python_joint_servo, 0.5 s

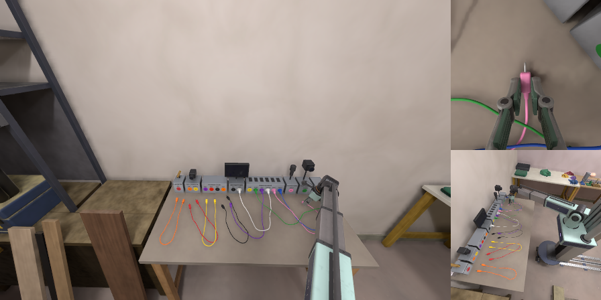R joints 31 84 172 163 19 -81 -83, 776 -349 866, 21 25 -95, 76 -65 0, 13. Torso joints 677. Base. Camera 46 172 1691, 86 2 -50, 2 -100 0
arm.servo_j([0.538, 1.464, 0.172, 0.163, 0.327, -1.417, -1.442])
arm.gripper.move(0.013)
torso.move(0.677)
base.move(0.000, 0.000, 0.000)

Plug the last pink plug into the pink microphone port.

arm.servo_j([0.494, 1.497, 0.159, 0.150, 0.292, -1.339, -1.098])
arm.gripper.move(0.000)
